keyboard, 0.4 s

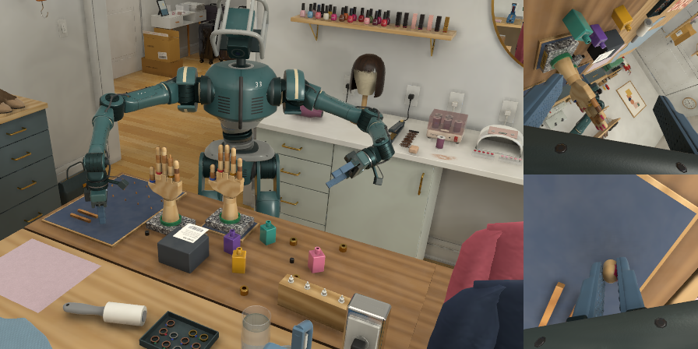R -506 910 1458, 0 100 0, 24 0 -97, 15. L 259 748 1482, -84 38 -40, 3 -70 -72, 100. Base. Camera 960, 1 45 89, 100 -3 0

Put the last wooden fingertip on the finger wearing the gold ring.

R> d10 r43 w1 e24 x14
